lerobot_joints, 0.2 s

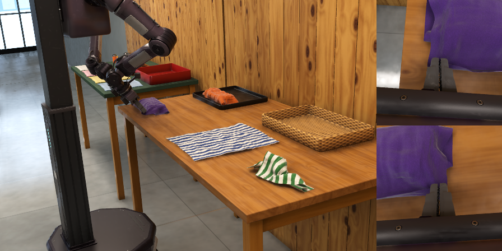R joints 45 14 -119 101 -43 -85 -14, 267 -17 30, 57 -5 -82, -10 -99 -1, 2. L joints 48 45 -140 112 50 -58 -105, 283 169 30, 57 -5 -82, -10 -99 -1, 2. Torso joints 880. Base. Camera -461 -1933 588, 43 85 -30, 88 -46 -6
{"right_j1.pos": 45.4, "right_j2.pos": 14.1, "right_j3.pos": -118.9, "right_j4.pos": 100.7, "right_j5.pos": -42.5, "right_j6.pos": -84.7, "right_j7.pos": -14.5, "right_grip.pos": 2, "left_j1.pos": 48.2, "left_j2.pos": 44.8, "left_j3.pos": -140.4, "left_j4.pos": 111.9, "left_j5.pos": 50.3, "left_j6.pos": -57.7, "left_j7.pos": -105.4, "left_grip.pos": 2, "t1.pos": 879.5, "forward.pos": 0.0, "left.pos": 0.0, "turn_left.pos": 0.0}

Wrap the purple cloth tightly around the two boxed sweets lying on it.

{"right_j1.pos": 46.5, "right_j2.pos": 13.2, "right_j3.pos": -120.2, "right_j4.pos": 99.2, "right_j5.pos": -41.8, "right_j6.pos": -82.8, "right_j7.pos": -14.0, "right_grip.pos": 3, "left_j1.pos": 46.6, "left_j2.pos": 45.9, "left_j3.pos": -136.6, "left_j4.pos": 110.6, "left_j5.pos": 46.3, "left_j6.pos": -56.5, "left_j7.pos": -104.2, "left_grip.pos": 3, "t1.pos": 879.8, "forward.pos": 0.1, "left.pos": -0.2, "turn_left.pos": 0.0}
